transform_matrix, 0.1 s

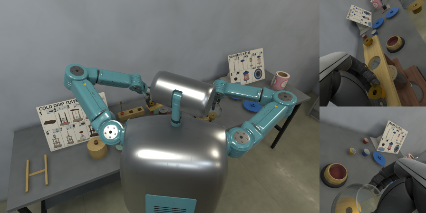R 482 -238 322, 0 0 -100, 92 -38 0, 51, tips 15 12 124, 21 77 126, 5 78 125. L 442 137 328, 0 0 -100, -81 59 0, 22, tips 15 -28 124, 22 -65 125, 4 -64 125. Base. Camera -472 20 1104, 75 6 -65, 9 -100 2
right matrix: 0.384 0.923 0.004 0.482 0.923 -0.384 -0.001 -0.238 0.001 0.004 -1.000 0.322; gripper: 0.051; thumb: 0.015 0.012 0.124; index: 0.021 0.077 0.126; middle: 0.005 0.078 0.125
left matrix: -0.592 -0.806 -0.005 0.442 -0.806 0.592 0.002 0.137 0.001 0.005 -1.000 0.328; gripper: 0.022; thumb: 0.015 -0.028 0.124; index: 0.022 -0.065 0.125; middle: 0.004 -0.064 0.125
base: 0.000 0.000 0.000

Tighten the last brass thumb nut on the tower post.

right matrix: 0.384 0.923 0.004 0.482 0.923 -0.384 -0.002 -0.238 0.000 0.005 -1.000 0.322; gripper: 0.036; thumb: 0.016 0.026 0.122; index: 0.020 0.068 0.124; middle: 0.004 0.073 0.124
left matrix: -0.817 -0.576 -0.005 0.443 -0.576 0.817 0.003 0.137 0.003 0.005 -1.000 0.329; gripper: 0.007; thumb: 0.016 -0.045 0.119; index: 0.021 -0.054 0.122; middle: 0.004 -0.060 0.123
